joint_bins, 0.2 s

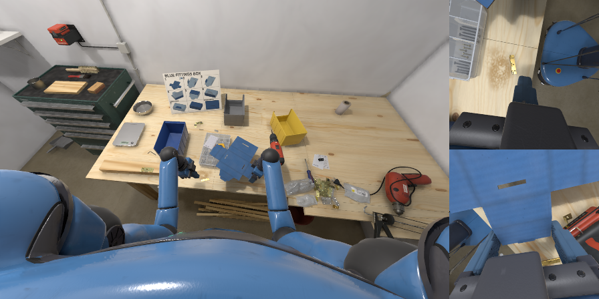R joints -9 4 102 6 -100 -53, 470 -128 905, 7 12 -99, 89 -45 1, 86. L joints 11 -2 109 24 -110 -93, 416 195 924, 0 -39 -92, -100 -1 0, 0. Torso joints 771. Base. Camera 101 7 1684, 55 6 -83, 10 -99 0

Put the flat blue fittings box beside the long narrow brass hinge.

134 124 129 127 126 99 202 128 128 128 128 128 128 0 128 128 128 128
